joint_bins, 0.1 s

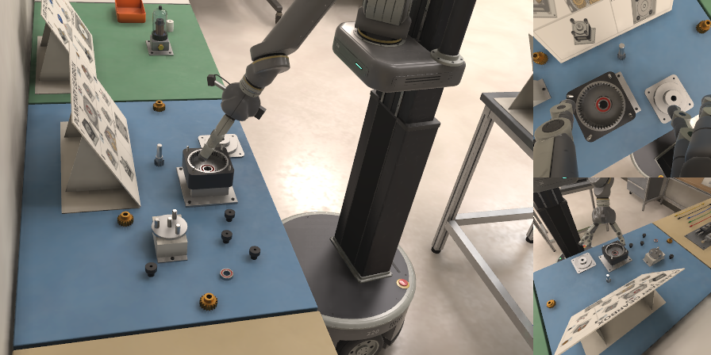R joints -50 43 -34 126 9 6 142, 544 74 139, 33 -24 -91, -61 -80 0, 152, tips 0 -92 176, 30 125 157, 0 90 178, -30 125 157. Torso joints 885. Base. Camera 1038 1364 1044, -37 -72 -59, -92 37 12

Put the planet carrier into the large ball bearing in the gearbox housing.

128 128 129 121 114 135 140 255 128 128 128 128 128 128 128 128 128 128 128 128 127 128 128 128
